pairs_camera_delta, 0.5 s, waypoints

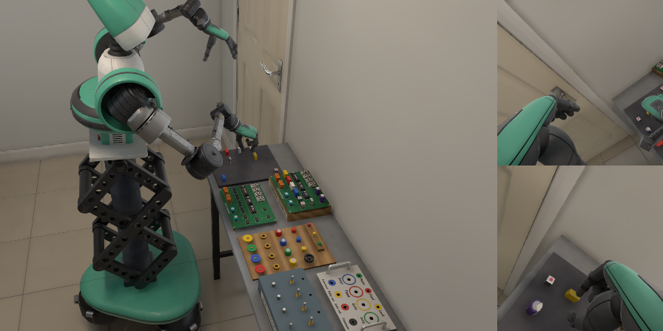R -2 -73 1909, 3 80 60, 97 -18 19, 12, tips 15 28 124, 15 66 125, 6 43 74, -10 41 66, -21 39 59. L -112 -425 1816, -3 81 59, -96 14 -23, 96, tips 15 12 123, 21 -106 124, 4 -106 125, -13 -107 122, -28 -104 102. Base. Camera 1119, 2 -81 -59

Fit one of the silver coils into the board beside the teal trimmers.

R: position x=+15 y=-22 z=+57 rotation rx=+0.5 ry=+0.0 rz=+0.0 grip=-1 thumb thumb_x=+0 thumb_y=+0 thumb_z=+0 index index_x=+0 index_y=+0 index_z=+0 middle middle_x=+0 middle_y=+0 middle_z=-1 ring ring_x=+0 ring_y=+0 ring_z=-1 little little_x=+0 little_y=+0 little_z=+0 | L: position x=+0 y=+0 z=+0 rotation rx=-0.1 ry=+0.0 rz=+0.0 | base forward=+0 left=+0 turn_left=+0.0
